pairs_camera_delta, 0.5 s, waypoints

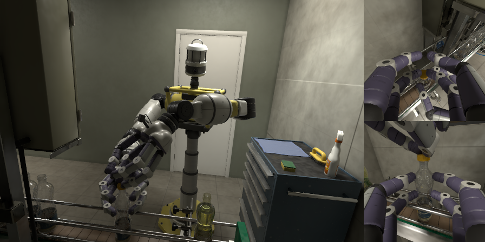R -214 299 701, 19 33 -92, -98 0 -21, 44, tips 30 -35 233, 29 34 233, -29 30 233, -29 -31 233. L -212 183 653, -61 67 -42, -70 -21 68, 12, tips 29 19 234, 29 -19 235, -29 -20 234, -29 18 233. Camera 632, 6 -97 -25

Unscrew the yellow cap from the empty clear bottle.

R: position x=-2 y=+5 z=-1 rotation rx=+0.4 ry=+0.3 rz=+0.1 grip=-15 thumb thumb_x=+0 thumb_y=+19 thumb_z=-7 index index_x=+1 index_y=-28 index_z=-10 middle middle_x=+1 middle_y=-28 middle_z=-10 ring ring_x=+0 ring_y=+28 ring_z=-10 | L: position x=+1 y=+38 z=+4 rotation rx=+2.4 ry=-22.9 rz=-6.7 grip=-1 index index_x=+0 index_y=+0 index_z=+0 middle middle_x=+0 middle_y=+0 middle_z=+1 ring ring_x=+0 ring_y=+2 ring_z=+3
